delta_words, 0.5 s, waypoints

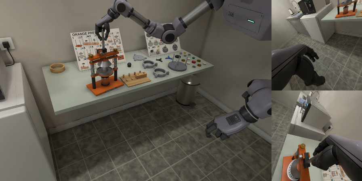R -177 347 1006, 0 100 0, -100 0 1, 9, tips 15 32 125, 21 58 126, 5 55 126, -11 40 66, -27 38 59. L 375 531 470, 11 98 18, 99 -12 8, 59, tips 15 -9 124, 24 -84 125, 5 -84 126, -11 -40 66, -27 -37 60. Base. Camera 1479, 3 58 81, 100 -6 0

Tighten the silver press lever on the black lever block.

R near 1 cw 53 close 9t504527489i499486495m500489493r500500495l500500497 L near 1 tipaway 0 open 1t499500500i500500500m500500500r500499499l500500499 B500500500
